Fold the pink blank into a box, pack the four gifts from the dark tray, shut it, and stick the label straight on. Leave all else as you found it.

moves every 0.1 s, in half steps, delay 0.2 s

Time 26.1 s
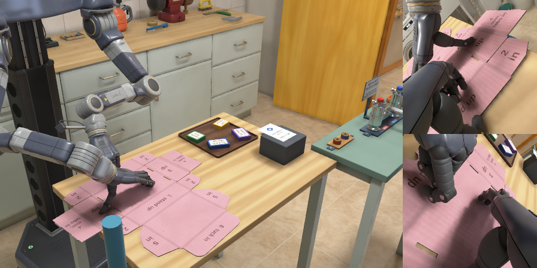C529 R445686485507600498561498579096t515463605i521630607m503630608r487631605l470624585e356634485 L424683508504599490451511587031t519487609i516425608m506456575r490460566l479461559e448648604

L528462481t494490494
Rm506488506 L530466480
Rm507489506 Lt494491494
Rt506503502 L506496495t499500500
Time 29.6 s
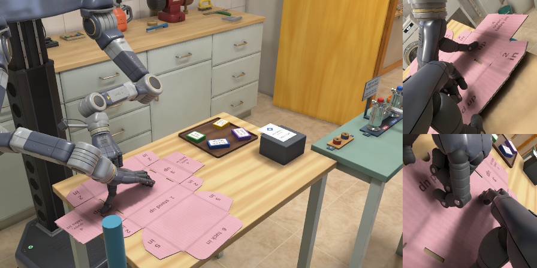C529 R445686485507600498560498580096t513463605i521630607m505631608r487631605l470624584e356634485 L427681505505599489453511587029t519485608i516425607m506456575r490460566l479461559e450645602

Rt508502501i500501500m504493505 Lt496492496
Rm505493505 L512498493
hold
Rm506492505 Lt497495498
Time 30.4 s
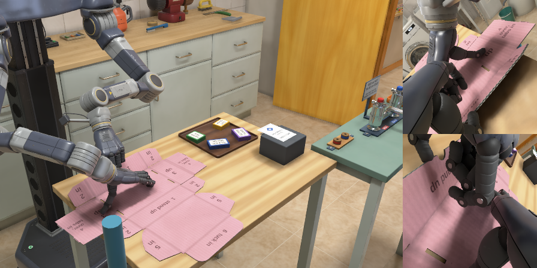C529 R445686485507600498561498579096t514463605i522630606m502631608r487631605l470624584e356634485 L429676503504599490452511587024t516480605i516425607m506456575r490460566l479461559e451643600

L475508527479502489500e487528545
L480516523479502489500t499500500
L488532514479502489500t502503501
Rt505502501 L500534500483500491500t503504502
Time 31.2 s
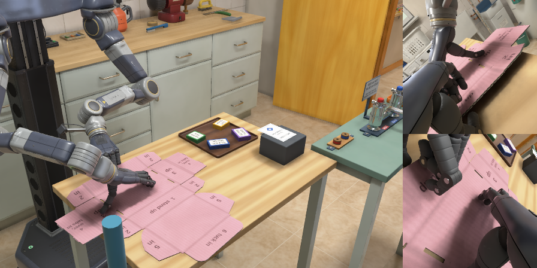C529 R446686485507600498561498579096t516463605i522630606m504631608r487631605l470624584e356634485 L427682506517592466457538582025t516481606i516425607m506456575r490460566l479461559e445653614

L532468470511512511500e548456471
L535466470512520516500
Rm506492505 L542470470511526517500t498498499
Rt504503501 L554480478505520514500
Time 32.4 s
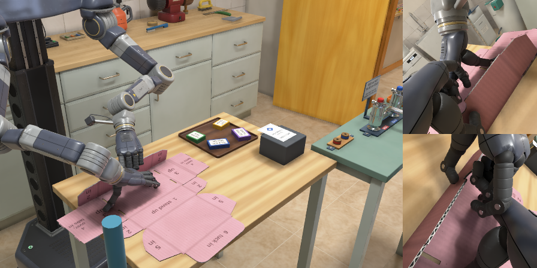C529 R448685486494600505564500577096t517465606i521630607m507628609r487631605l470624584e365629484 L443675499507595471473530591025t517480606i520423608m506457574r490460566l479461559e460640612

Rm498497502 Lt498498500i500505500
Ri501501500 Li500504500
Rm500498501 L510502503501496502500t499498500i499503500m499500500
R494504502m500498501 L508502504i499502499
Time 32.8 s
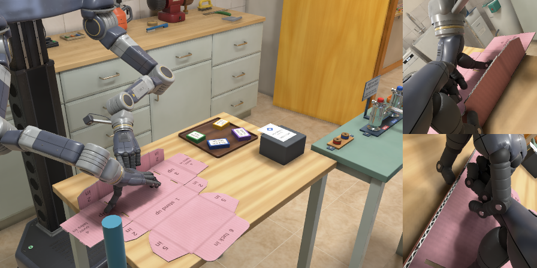C529 R448685485499600504564498577096t515464607i520629607m505627610r487631605l470624584e362631484 L442675498503596471473529592023t515479606i516425608m507456575r490460566l479461559e460639611

R496492498m500499501 L496502508i499502499
R501478492496498498500m500499501 L483502513
R507472477492498493500m500500499 L481500512t500499500
R512478466488496491500m500503498 Lt502501500i500499500
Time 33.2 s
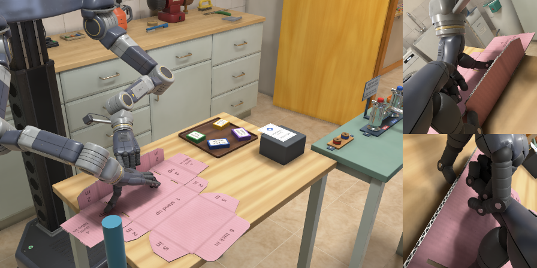C529 R448685485499600503564498577096t515464607i521630607m504627610r487631605l470624584e362630484 L441675499504596471472529591021t515478606i517428607m506456575r490460566l479461559e460640612

R510496470488496491500m500503498 Lt502502500
R507514482492498496500
R504524492496500498500m500501499
R502526499
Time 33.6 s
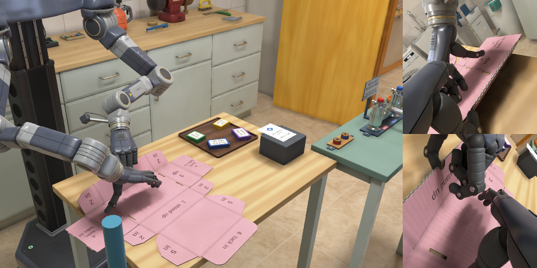C529 R451681478505600496562500579096t515464607i521630607m504629609r487631605l470624584e363628483 L439675500503596471471528591021t516478606i517427607m506456575r490460566l479461559e459641612

R498528501
R497528502
R497528502
Ri500498500m500499502
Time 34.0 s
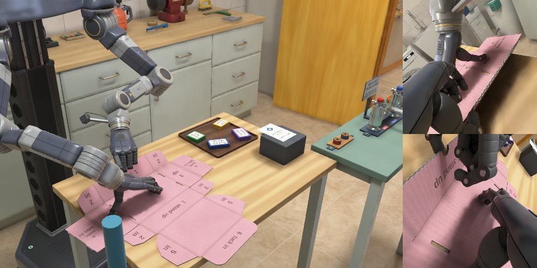C529 R451686477506600495562500579096t515464606i521631607m504631607r487631605l470624584e364629484 L439675500503596472471528591022t516479606i517427607m506456575r490460566l479461559e459641612

Rm500498503
Ri500498501m500497504
hold
Rm500496505
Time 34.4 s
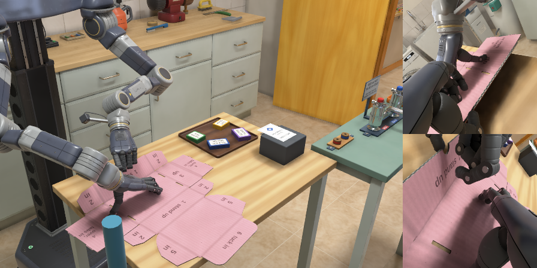C529 R451686477507600495562499578096t515463605i521631606m504633605r487631605l470624584e364630484 L439675500503596471471528591022t516479606i517427607m506456575r490460566l479461559e459641612

Ri499498502m500495505
Rm500494505 L502500499
Rt501501502i499497502m500494505
hold
Rm500493506
Rt500502502
R494524505m500492506 L502506496499492498500
R486522508i500498502 L502516486498474494500
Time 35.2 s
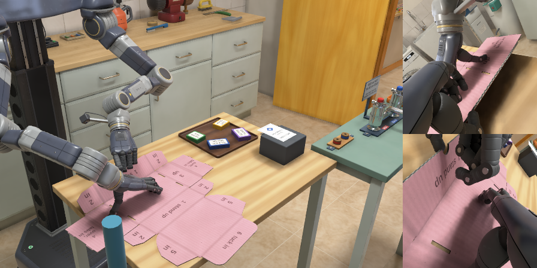C529 R452686477508600495562499579096t515463606i521630607m504633607r487631605l470624584e364630484 L439675500503596471471528591022t516479606i517427607m506456575r490460566l479461559e459641612

R478520517e479510499 L491522489497466490500e458530469
R467520526m502491506e468514497 L469522506493472488500e455534484
R458522535t504502503 L454518525489482489500e456538509
R454522538t506502503m504490506 L448518537488492491500e461536528
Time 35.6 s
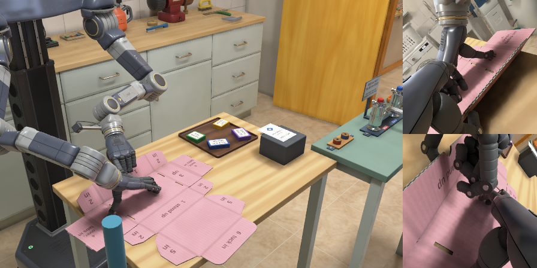C529 R450686478508600495562499578096t512463606i520630607m501633607r487631605l470624584e361631484 L439678498513595471456532584022t516479606i517427607m506456575r490460566l479461559e453645608

R455522540t507502503i502498502m505489506 L455514540491498495500e472528532
R461522535t508502503 L468508530
R470514526t508502502i503498501m506489506 L479502519
R481496515t508502502m507488506 L492500509
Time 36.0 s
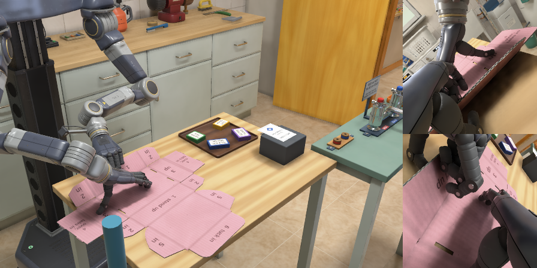C529 R442686485508600495563499578096t512464606i520630607m500632608r487631605l470624584e352635485 L428681505520591465454540579022t516479606i517427607m506456575r490460566l479461559e445653613

R498480501t506502502
R519472488498498504500t502501501i500501500m505491504
R528478484t497499499i499502499m500501499
R525498486498498501500t496499498m497508496
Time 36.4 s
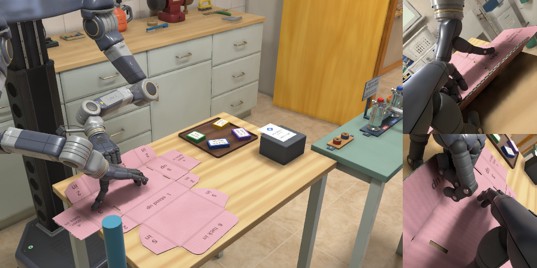C529 R440683486506600495562500578096t520465608i522628608m507622613r487631605l470624584e349636485 L427682507520592465454540579022t516479606i517427607m506456575r490460566l479461559e443654614

R517516492t496499498m497508495
R506526498m498506497
R498530501
R498530501
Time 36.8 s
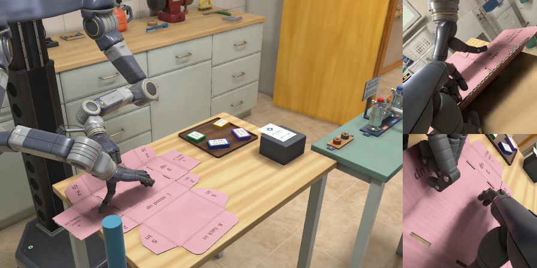C529 R445684483505600495561501579096t516464606i521630607m505629609r487631605l470624584e355633484 L427682507520592465454540579022t516479606i517427607m506456575r490460566l479461559e444654614

R498534501
Rm499498502
Rt500501502m499497503
Ri500498501m499495504
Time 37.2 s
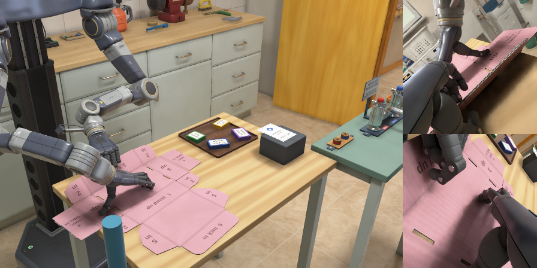C529 R445687483508600495561499579096t515463605i521631606m504633605r487631605l470624584e356634485 L426681507520591465454540579022t516479606i517427607m506456575r490460566l479461559e443654614

Rm499495505
Rt500502503m499494505 L500500500
Ri499498502m499494506 L502498499
Rm499493506 L514484489506504505500
Ri500497502m499492506 L528468478516510511500
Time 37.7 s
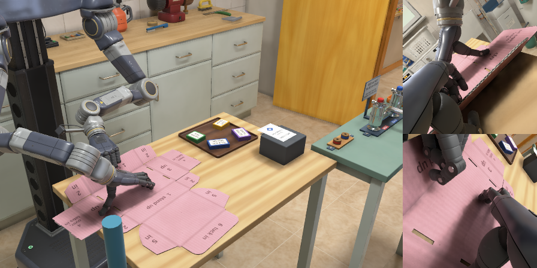C529 R445686483508600495561499579096t515463605i521631606m504633606r487631605l470624584e356634485 L426682507520592465454540579022t516479606i517427607m506456575r490460566l479461559e444654614

Rt500503503i500497502 L530466474514520515500
Rm499491506 L530474474509524515500
Rt499503503m499491507 L541482478505522514500
Rm499490507 L552486485504514512500t499499500e544462504
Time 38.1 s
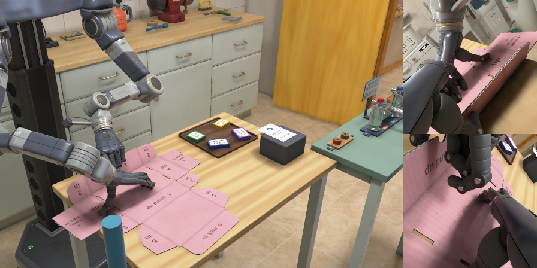C529 R445686483508600495561499579096t516463605i521630606m504633606r487631605l470624584e356634485 L431676503509595472460530587023t517480606i517427607m506456575r490460566l479461559e450649610

L564492498504502505500
Ri500497502m499489507 L571502511503492498500
Rt499504504 L570512519502488496500t496498499
R495530504496498505500i499497503m499488508 L573522522504484495500i498495501
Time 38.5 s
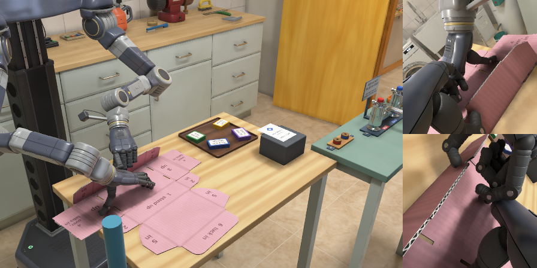C529 R446686483508600495561499579096t516463605i521630606m504633606r487631605l470624584e356634485 L440673501501597474465525591023t519481607i518429607m506456575r490460566l479461559e458642611

Rm499487508 L564528521505486496500t496498499i498493502
Rm500487508 L553524520503490498500t496499500i498496502e504500525
Rm500486508 L539504528503502500500i498495502
L521488534504514505500
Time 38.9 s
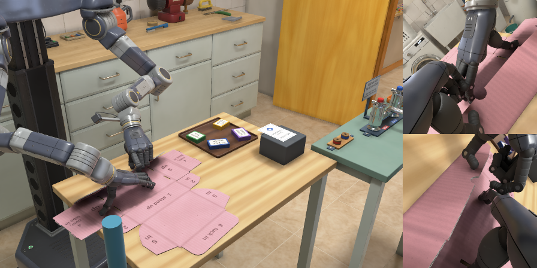C529 R446686483508600496561498579096t515463605i521630607m503633607r487631605l470624584e357634485 L451676506506597475459525588021t517479605i517429607m506456575r490460566l479461559e458643617

Ri502498501 L495482542505522506500i499499500
Rm502485507 L472486549506526505500i500502499
L465498550507524502500
Ri502498501 L467506546507520502500e512484536
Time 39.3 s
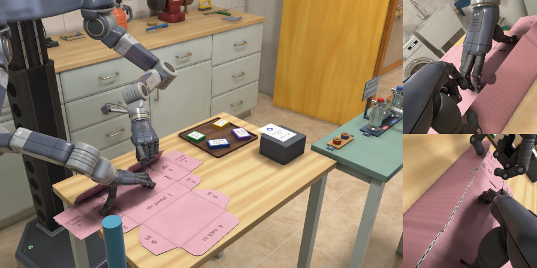C529 R446686483508600496561498579096t516463605i520629607m502632607r487631605l470624584e356634485 L453673514501597477468522592023t515479606i516425608m506456575r490460566l479461559e462640625

Rt498505504m503484508 L472484536506518498500t500500501i500501500
L487454525507520492500t501500500
Rt497505504 L522448516505522491500t502501500
Rm503483509 L559460508505524494500
